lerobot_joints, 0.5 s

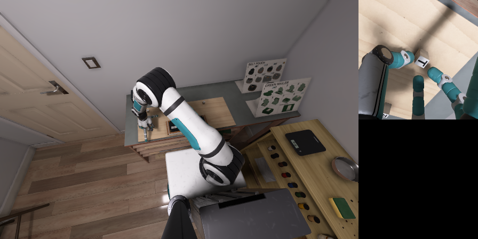R joints -40 53 98 0 29 -24, 473 349 882, 0 0 -100, 44 90 0, 30, tips 0 -23 146, 113 -36 129, 13 19 147, -13 18 146, -113 -36 129. Torso joints 818. Base. Head -10 60. Camera 8 178 1747, 49 -9 -87, -17 -98 0
{"j1.pos": -40.1, "j2.pos": 52.8, "j3.pos": 97.8, "j4.pos": 0.0, "j5.pos": 29.2, "j6.pos": -24.0, "grip.pos": 19, "thumb_x.pos": 0.0, "thumb_y.pos": -23.1, "thumb_z.pos": 146.4, "index_x.pos": 112.7, "index_y.pos": -36.4, "index_z.pos": 129.2, "middle_x.pos": 13.2, "middle_y.pos": 18.7, "middle_z.pos": 146.7, "ring_x.pos": -13.0, "ring_y.pos": 18.4, "ring_z.pos": 146.2, "little_x.pos": -112.6, "little_y.pos": -36.5, "little_z.pos": 129.1, "t1.pos": 818.1, "forward.pos": 0.0, "left.pos": 0.0, "turn_left.pos": 0.0, "pan.pos": -10.0, "tilt.pos": 59.9}

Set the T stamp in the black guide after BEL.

{"j1.pos": -40.2, "j2.pos": 54.6, "j3.pos": 96.8, "j4.pos": 0.0, "j5.pos": 28.3, "j6.pos": -23.8, "grip.pos": 18, "thumb_x.pos": 0.0, "thumb_y.pos": -22.1, "thumb_z.pos": 146.4, "index_x.pos": 113.0, "index_y.pos": -36.2, "index_z.pos": 128.9, "middle_x.pos": 13.2, "middle_y.pos": 17.7, "middle_z.pos": 146.7, "ring_x.pos": -14.0, "ring_y.pos": 18.4, "ring_z.pos": 146.2, "little_x.pos": -112.1, "little_y.pos": -36.0, "little_z.pos": 129.6, "t1.pos": 818.1, "forward.pos": 0.0, "left.pos": 0.0, "turn_left.pos": 0.0, "pan.pos": -10.1, "tilt.pos": 60.0}
